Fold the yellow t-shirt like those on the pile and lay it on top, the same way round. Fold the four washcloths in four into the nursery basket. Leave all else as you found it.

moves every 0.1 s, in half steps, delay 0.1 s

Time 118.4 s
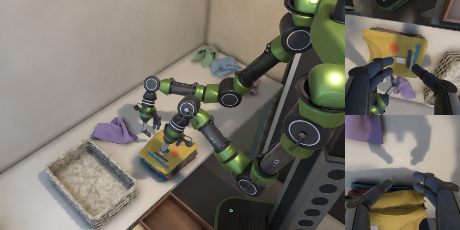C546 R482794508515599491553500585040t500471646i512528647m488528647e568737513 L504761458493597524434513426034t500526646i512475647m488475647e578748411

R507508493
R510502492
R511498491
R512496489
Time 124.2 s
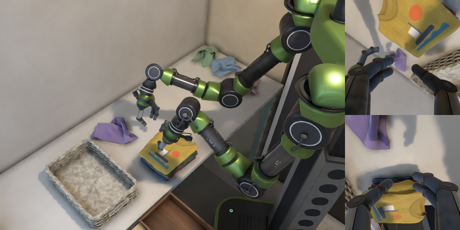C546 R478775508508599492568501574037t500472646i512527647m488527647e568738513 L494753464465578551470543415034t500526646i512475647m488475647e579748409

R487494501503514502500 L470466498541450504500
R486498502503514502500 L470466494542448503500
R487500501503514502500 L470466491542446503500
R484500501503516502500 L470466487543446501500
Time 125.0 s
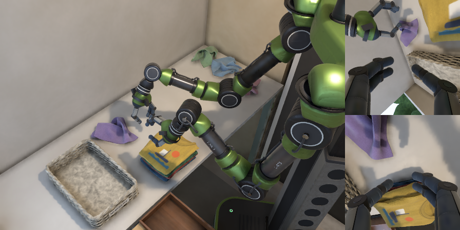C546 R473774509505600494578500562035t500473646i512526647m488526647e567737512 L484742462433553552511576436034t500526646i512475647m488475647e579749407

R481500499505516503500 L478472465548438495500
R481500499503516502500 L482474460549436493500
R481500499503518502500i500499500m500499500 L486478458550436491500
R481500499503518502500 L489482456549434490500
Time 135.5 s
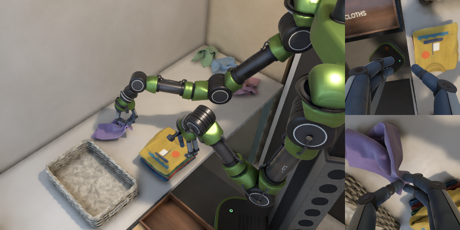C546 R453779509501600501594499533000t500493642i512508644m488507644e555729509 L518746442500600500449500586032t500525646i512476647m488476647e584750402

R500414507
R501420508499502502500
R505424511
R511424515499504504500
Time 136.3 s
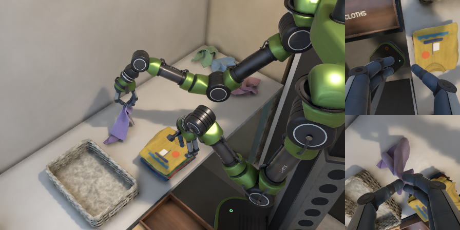C546 R454754514497600499595503530000t500493642i512508644m488507644e554727511 L518746442500600500449500586032t500525646i512476647m488476647e584750402

R535428537498508506500
R537432538498508506500
R538436539498508506500
R538444539499508504500
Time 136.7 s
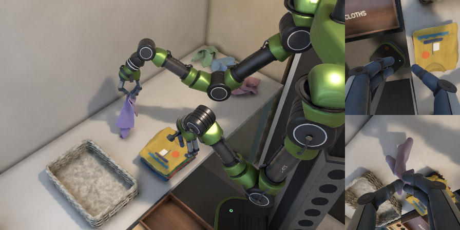C546 R459743519494600499596506526000t500493642i512508644m488507644e555728513 L518746442500600500449500586032t500525646i512476647m488476647e584750402

R538452539499508504500
R540460540499508504500
R543466543499508504500
R548470546498508506500
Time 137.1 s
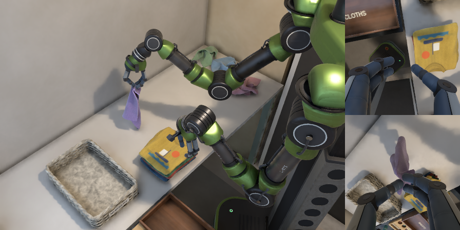C546 R465736525491600499597509522000t500493642i512508644m488507644e557730516 L518746442500600500449500586032t500525646i512476647m488476647e584750402

R554472552498510506500
R557474557498510506500
R561474560499512504500
R562476561499510504500
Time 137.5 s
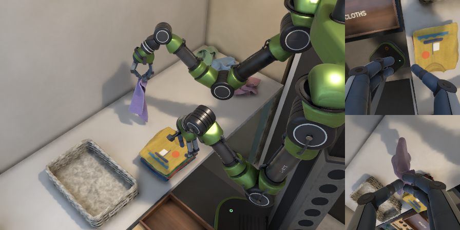C546 R472732533488599498598513517000t500493642i512508644m488507644e561732519 L518746442500600500449500586032t500525646i512476647m488476647e584750402

R562478561499510504500
R561480560499510504500
R556482556499510504500
R552484548499510504500
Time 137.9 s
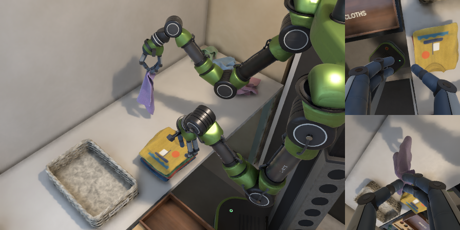C546 R481728543485599498598515511000t500493642i512508644m488507644e566734523 L518746442500600500449500586032t500525646i512476647m488476647e584750402

R543488543
R534490531500506503500
R526492523
hold
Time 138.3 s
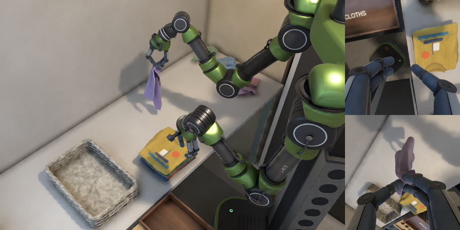C546 R487726549483598499598517507000t500493642i512508644m488507644e569736526 L518746443500600500449500586032t500525646i512476647m488476647e584750402

hold
hold
hold
R503500500
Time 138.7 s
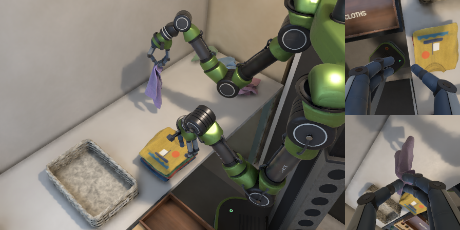C546 R488726550483598499598517507000t500493642i512508644m488507644e570736527 L518746442500600500449500586032t500525646i512476647m488476647e584750402

hold
hold
hold
R501500496 B500500499
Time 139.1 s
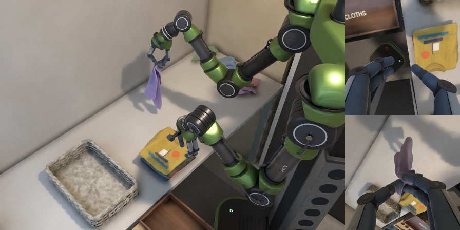C546 R488726551483599499598517507000t500493642i512508644m488507644e570736527 L518746443500600500449500586032t500525646i512476647m488476647e584750402

R499500492 B500500497
R495500487500498500500 B500499495
R491498481 B500498494
R487498476500496500500 B500498492
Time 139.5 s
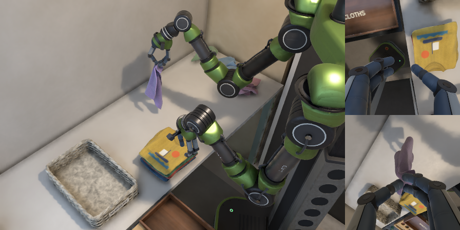C546 R489726551483599499598517506000t500493642i512508644m488507644e570736527 L518746444500600500449500586032t500525646i512476647m488476647e584750402

R484498471500496500500 B500498490
R481500465499494502500 B500498488
R477500459499494502500 B500498487
R473500454499492502500 B500497485
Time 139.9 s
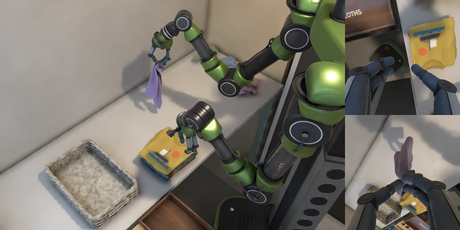C546 R489726552483599499598517506000t500493642i512508644m488507644e571736528 L518746448500600500452500588032t500525646i512476647m488476647e583750405

R471498450500492500500 B501497483
R469498447500490500500 B501497482
R465500441500490500500 B500497481
R463500435500488500500 B500496480
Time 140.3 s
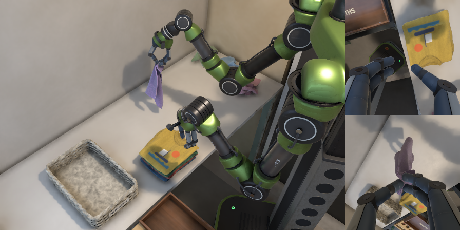C546 R489726552483599499598517505000t500493642i512508644m488507644e572735529 L518746454500600500456500590032t500525646i512476647m488476647e581750408

R462500432502488501500 B500496479
R461498431500488503500 B500495478
R457500428499488502500 B500495477
R456498427499488502500 B501495476
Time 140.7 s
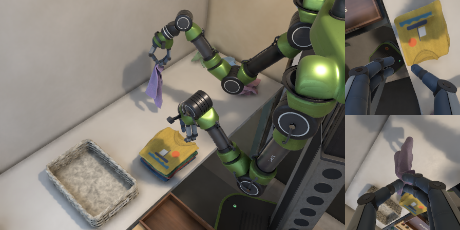C546 R490726552483598499598517506000t500493642i512508644m488507644e574734530 L519746463500600500462500592032t500525646i512476647m488476647e579750412

R455498425500488500500 B500496475
R453500421500486500500 B500496475
R454500419500486500500 B500495475
R453500418499486502500 B501495474
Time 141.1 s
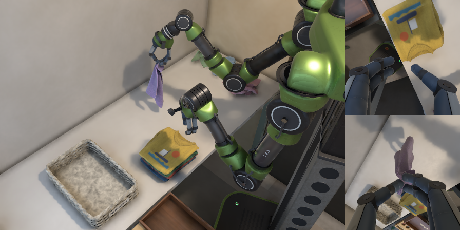C546 R490726553483599499598517505000t500493642i512508644m488507644e577732531 L521746472500600500469500595032t500525646i512476647m488476647e577750417

R451500419499486502500 B500495474
R451500419499486502500 B500495474
R453498418500486500500 B500495475
R453498418502486501500 B501495475
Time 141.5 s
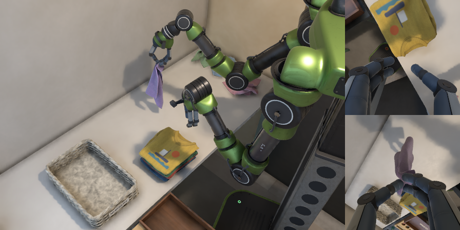C546 R490726553483598499598517505000t500493642i512508644m488507644e579730533 L523746482500600500476500597032t500525646i512476647m488476647e575750423

R451500419502486501500 B500496475
R452500422500486500500 B500496475
R455500425499488502500 B500496476
R457498426499488502500 B501495477
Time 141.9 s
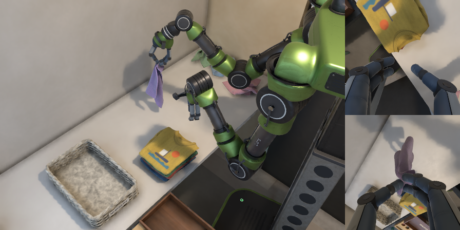C546 R490726553483599499598517505000t500493642i512508644m488507644e581728533 L526746491500600500483500598032t500525646i512476647m488476647e573750429

R459500430499488502500 B500495478
R460500432500488500500 B500496479
R463500435500488500500 B500496481
R465498439500490500500 B500497482
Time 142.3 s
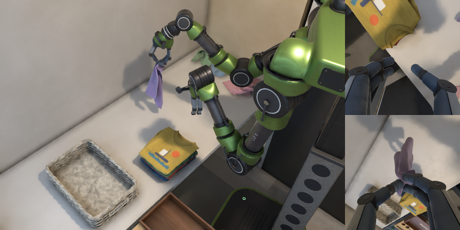C546 R490726553483598499598517505000t500493642i512508644m488507644e583726534 L529746499500600500489500599032t500525646i512476647m488476647e573750434

R467500443500490500500 B500497483
R470500449500492500500 B500497484
R473498452500492503500 B501497486
R476498458499494502500 B500498487
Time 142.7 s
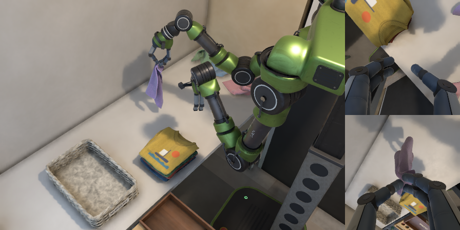C546 R489726552483599499598517506000t500493642i512508644m488507644e584724534 L532746505500600500494500600032t500525646i512476647m488476647e572750438

R478500462499494502500 B500498489
R481500467500494500500 B500498491
R488500472 B500498493
R491500479 B500499494
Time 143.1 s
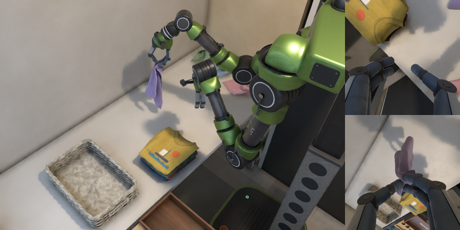C546 R489726551483598499598517506000t500493642i512508644m488507644e585723534 L534746508500600500497500600032t500525646i512476647m488476647e572750441

R493498485500498500500 B500499496
R495498489
hold
hold
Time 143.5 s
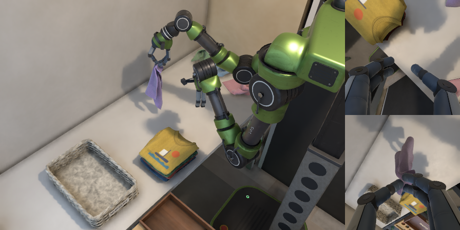C546 R489726551483598499598517506000t500493642i512508644m488507644e585722533 L535746510500600500498500600032t500525646i512476647m488476647e572750442

hold
hold
hold
hold
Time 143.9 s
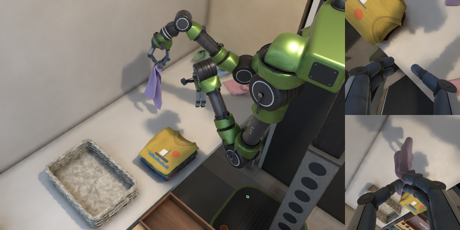C546 R488726551483598499598517506000t500493642i512508644m488507644e585722533 L534746510500600500498500600032t500525646i512476647m488476647e572750442

hold
hold
hold
hold
hold
